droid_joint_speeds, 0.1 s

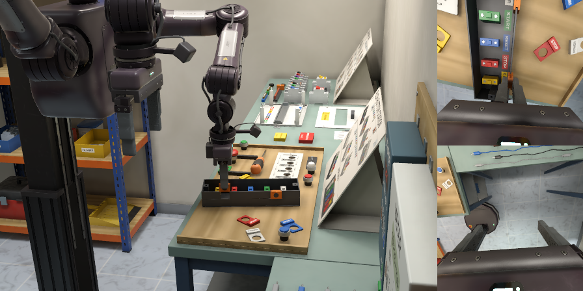R joints 3 139 -7 101 -75 47 104, 380 -483 402, 0 0 -100, 0 -100 0, 110. L joints 90 17 -112 104 -69 -5 6, 390 27 84, 0 0 -100, 18 -98 0, 9. Torso joints 827. Base. Camera 725 -1306 711, -24 91 -35, 97 24 -4

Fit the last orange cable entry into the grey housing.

[0.00, 0.00, 0.00, 0.00, 0.00, 0.00, 0.00, 0.00, -0.04, -0.04, -0.02, -0.05, 0.02, -0.02, -0.01, 1.00, 0.000, 0.000, 0.000, 0.00]
